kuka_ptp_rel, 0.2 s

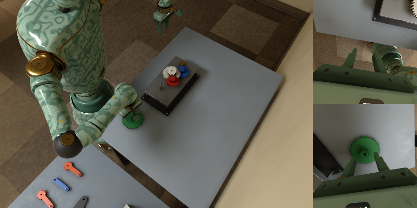R joints 98 53 -103 127 -130 94 -100, 395 -209 857, 1 0 -100, -54 -84 0, 53. L joints 123 60 -106 120 134 -106 67, 434 270 986, 0 0 -100, -41 -91 0, 46. Torso joints 265. Base. Camera 633 -598 1803, -13 45 -88, 97 26 -1

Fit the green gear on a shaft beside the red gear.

R: PTP_REL {A1 -2.24, A2 -0.39, A3 -0.79, A4 -1.21, A5 -1.44, A6 -2.11, A7 0.65}
